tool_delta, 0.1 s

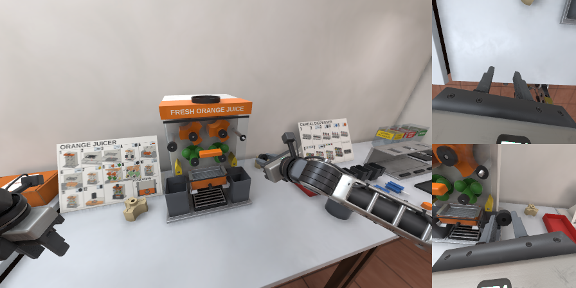R 171 265 443, -25 32 91, 89 -30 35, 31. L -367 345 188, -1 99 15, 100 0 10, 42. Base. Camera 537, 0 42 91, 100 0 0

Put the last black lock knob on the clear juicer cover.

R537484496491518476469 L500500500 B500500500
